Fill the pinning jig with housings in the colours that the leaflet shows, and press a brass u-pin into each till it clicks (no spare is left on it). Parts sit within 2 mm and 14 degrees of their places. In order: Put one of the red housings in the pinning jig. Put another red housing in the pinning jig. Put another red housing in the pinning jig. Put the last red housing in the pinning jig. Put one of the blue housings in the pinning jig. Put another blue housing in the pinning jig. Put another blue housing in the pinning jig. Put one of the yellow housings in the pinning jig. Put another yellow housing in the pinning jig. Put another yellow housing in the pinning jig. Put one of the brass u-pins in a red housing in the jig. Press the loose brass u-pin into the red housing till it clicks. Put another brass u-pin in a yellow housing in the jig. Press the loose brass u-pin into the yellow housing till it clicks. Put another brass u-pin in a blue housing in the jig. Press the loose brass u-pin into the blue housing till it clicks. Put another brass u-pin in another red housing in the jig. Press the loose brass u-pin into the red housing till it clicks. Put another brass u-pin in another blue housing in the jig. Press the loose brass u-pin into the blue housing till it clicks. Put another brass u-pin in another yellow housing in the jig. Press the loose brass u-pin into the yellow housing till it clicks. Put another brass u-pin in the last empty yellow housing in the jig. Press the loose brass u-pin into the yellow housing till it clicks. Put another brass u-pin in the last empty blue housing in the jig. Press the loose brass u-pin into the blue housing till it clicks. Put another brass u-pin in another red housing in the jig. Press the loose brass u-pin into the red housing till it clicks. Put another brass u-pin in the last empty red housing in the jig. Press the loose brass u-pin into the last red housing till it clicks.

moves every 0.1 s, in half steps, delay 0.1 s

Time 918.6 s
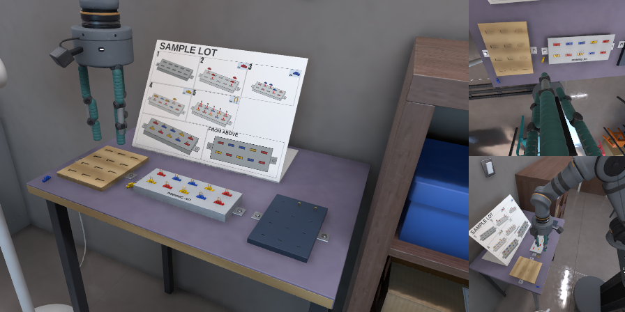C528 R443572411499600497597502524045e430463368

hold
hold
hold
hold
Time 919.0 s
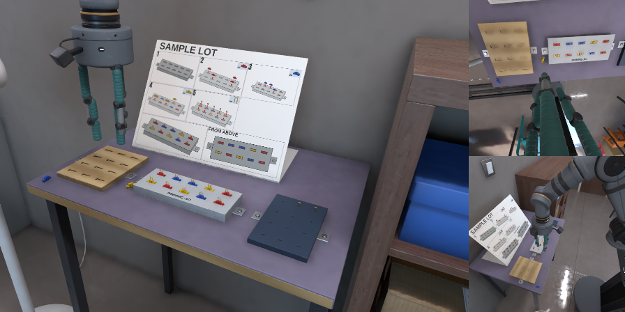C528 R443572411499600497597502524045e430463368

done
